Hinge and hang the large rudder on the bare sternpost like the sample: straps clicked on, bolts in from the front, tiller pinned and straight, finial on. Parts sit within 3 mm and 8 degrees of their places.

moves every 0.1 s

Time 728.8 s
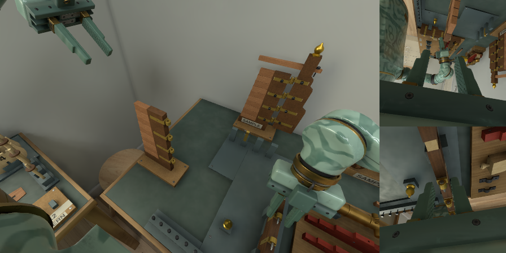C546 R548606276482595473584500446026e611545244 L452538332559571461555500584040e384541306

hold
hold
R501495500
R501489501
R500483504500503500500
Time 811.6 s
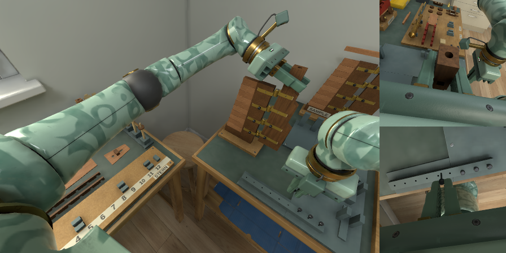C546 R564606293507600507575500433007e614551240 L568556333571531436433499425022e471555328

R493482528523501480500
R493481528524500479500
R492481528524500479500
R491480528524501479500e473488528
R491479528524501479500
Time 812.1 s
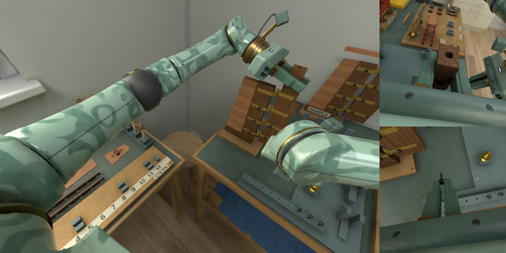C546 R561596308541579545574500432007e603543254 L568556333571531436433499426022e471555328

R491478528524501479500
R491478527524501478500
R490478526523501478500
R491479525522501480500
R494481523519501483500
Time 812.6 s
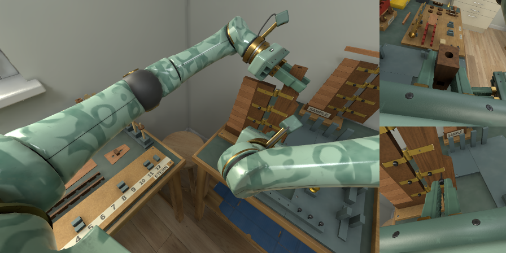C546 R556585323565533568572500431007e583537267 L568556333571531436433499426022e471555327

R498485520515500487500
R502490516510500491500
R504495511505500495500
R504497506
R503499502
